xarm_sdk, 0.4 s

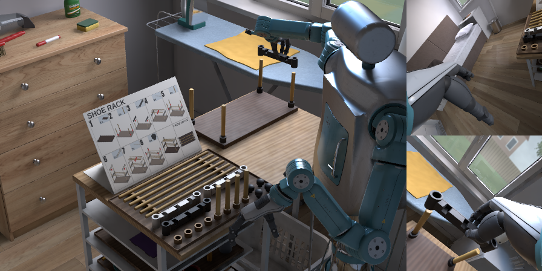R 59 -792 238, -16 -13 -98, -80 -57 20, 15, tips 15 32 124, 24 61 125, 6 61 125. L 444 310 234, 0 0 -100, -100 0 0, 96, tips 15 12 123, 21 -106 124, 4 -106 125. Base. Camera 811 1601 1362, -15 -84 -52, -98 17 0
right.set_servo_cartesian([59.4, -791.6, 238.1, 168.2, -0.5, -54.2])
right.set_gripper_position(130)
right.move_thumb(14.9, 31.6, 124.2)
right.move_index(23.6, 61.4, 125.2)
right.move_middle(6.1, 61.2, 125.2)
left.set_servo_cartesian([443.5, 310.4, 233.8, 180.0, 0.0, -90.0])
left.set_gripper_position(850)
left.move_thumb(15.2, 12.0, 123.1)
left.move_index(21.2, -105.7, 124.2)
left.move_middle(4.1, -106.2, 125.3)
base.move(0.0, 0.0, 0.0)

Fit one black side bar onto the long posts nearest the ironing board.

right.set_servo_cartesian([56.6, -791.4, 228.1, 167.9, -0.1, -56.4])
right.set_gripper_position(0)
right.move_thumb(17.2, 54.7, 115.7)
right.move_index(21.6, 50.7, 121.2)
right.move_middle(5.4, 50.3, 120.4)
left.set_servo_cartesian([443.4, 310.6, 233.6, 180.0, 0.0, -90.0])
base.move(0.1, 0.1, 0.0)
